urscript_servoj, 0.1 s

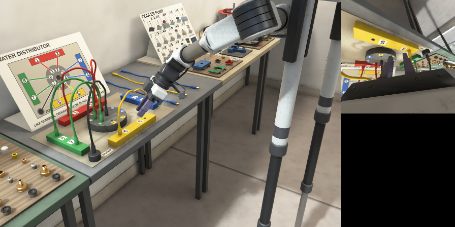R joints -111 105 118 129 -40 -53 -97, 528 400 94, 36 49 -80, -83 56 -3, 26. Torso joints 683. Base. Camera -303 1047 641, 64 -61 -47, -70 -72 -2
servoj([-1.9420, 1.8313, 2.0563, 2.2483, -0.6952, -0.9306, -1.7009])
rq_move(194)
set_torso([0.683])
set_base([0.000, 0.000, 0.0000])

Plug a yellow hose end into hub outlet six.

servoj([-1.8384, 1.8480, 1.9953, 2.2729, -0.9016, -1.0749, -1.7987])
set_torso([0.682])
